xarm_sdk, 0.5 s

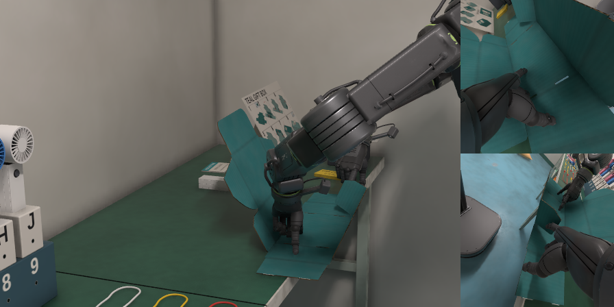R 364 -230 835, -3 -14 -99, 19 97 -14, 44, tips 19 18 105, 22 120 82, 4 30 61, -8 28 56, -17 28 52. L 421 118 804, -6 25 -97, -23 94 26, 58, tips 19 -7 106, 24 -124 76, 4 -30 61, -7 -28 56, -16 -28 53. Base. Camera -2 1522 1369, 36 -90 -24, -93 -37 -1
right.set_servo_cartesian([363.6, -230.2, 835.1, -171.9, -0.1, 169.0])
right.set_gripper_position(464)
right.move_thumb(19.0, 18.5, 105.3)
right.move_index(22.0, 119.9, 81.6)
right.move_middle(4.3, 30.3, 60.5)
right.move_ring(-7.6, 27.6, 56.1)
right.move_little(-16.6, 28.3, 52.2)
left.set_servo_cartesian([421.3, 117.8, 804.4, 165.0, 0.1, -166.1])
left.set_gripper_position(607)
left.move_thumb(19.3, -6.8, 105.9)
left.move_index(23.6, -124.4, 76.2)
left.move_middle(4.4, -29.5, 60.9)
left.move_ring(-7.4, -27.8, 56.3)
left.move_little(-16.5, -28.2, 52.7)
base.move(0.0, 0.0, 0.0)

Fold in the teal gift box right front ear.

right.set_servo_cartesian([358.5, -163.5, 827.9, -172.0, 0.1, 180.7])
right.set_gripper_position(470)
right.move_thumb(19.1, 18.8, 105.3)
right.move_index(23.8, 119.9, 82.4)
right.move_ring(-8.1, 26.8, 56.8)
right.move_little(-15.8, 28.2, 52.6)
left.set_servo_cartesian([419.5, 122.2, 798.8, 163.4, 0.1, -166.2])
left.set_gripper_position(449)
left.move_thumb(20.0, -6.3, 105.4)
left.move_index(22.9, -113.5, 88.4)
left.move_middle(4.4, -29.5, 60.8)
left.move_ring(-7.5, -27.8, 56.5)
left.move_little(-15.6, -28.1, 53.1)
base.move(0.0, 0.1, 0.0)
